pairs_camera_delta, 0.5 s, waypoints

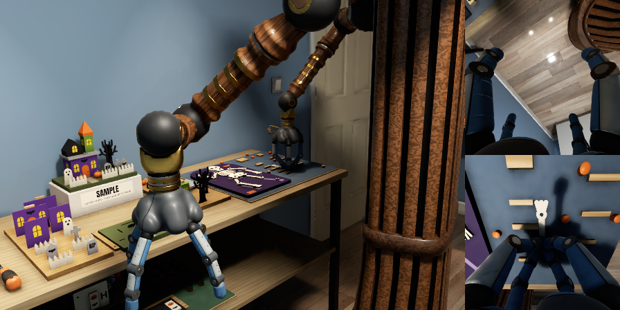R 245 47 1844, 4 97 25, 100 -2 -6, 7, tips 0 -14 178, 14 1 178, 0 13 177, -15 1 178. L -117 234 818, 4 97 26, 53 -24 81, 195, tips 0 110 179, 110 0 179, 0 -110 179, -110 0 179. Base. Camera 559, -4 -97 -26

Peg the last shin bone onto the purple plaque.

R: position x=-1 y=-13 z=-3 rotation rx=+0.1 ry=+0.0 rz=+0.0 grip=-7 thumb thumb_x=+0 thumb_y=+7 thumb_z=-4 index index_x=-10 index_y=-1 index_z=-5 middle middle_x=+0 middle_y=-8 middle_z=-4 ring ring_x=+10 ring_y=-1 ring_z=-5 | L: position x=+0 y=+0 z=+0 | base forward=+0 left=+0 turn_left=+0.0
